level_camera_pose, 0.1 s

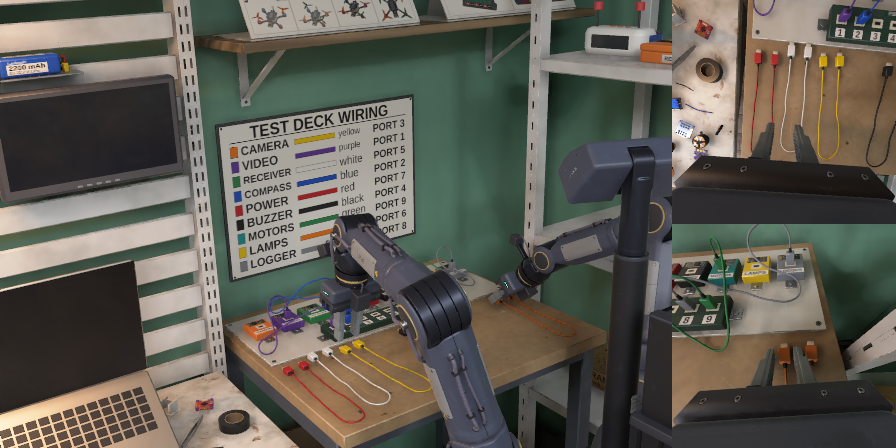R 367 804 1794, -41 69 60, 82 0 57, 26. L -10 691 1407, -11 98 18, 85 0 53, 27. Base. Camera 821, -1 32 95, 100 5 0
R592701699459569560582500557026 L497673602489598518585500553027 B500500500

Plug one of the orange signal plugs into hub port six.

R592701699459569560582500557000
